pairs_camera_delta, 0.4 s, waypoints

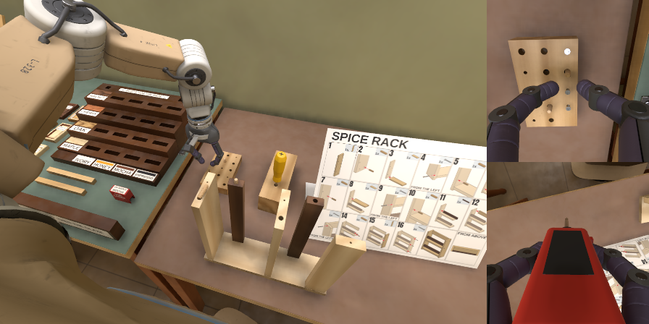R 385 177 273, 0 67 74, -86 -38 35, 34, tips 0 -27 145, 0 24 146. L -109 -3 709, 0 67 74, -96 -20 18, 18, tips 0 17 146, 0 -17 147. Base. Camera 617, 0 -67 -74

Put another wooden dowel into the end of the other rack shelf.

R: position x=+0 y=-1 z=-1 rotation rx=+0.1 ry=+0.0 rz=+0.0 grip=-15 thumb thumb_x=+0 thumb_y=+40 thumb_z=-20 index index_x=+0 index_y=-52 index_z=-36 | L: position x=+2 y=+28 z=+34 grip=+1 thumb thumb_x=+0 thumb_y=+0 thumb_z=+0 index index_x=+0 index_y=+0 index_z=+0
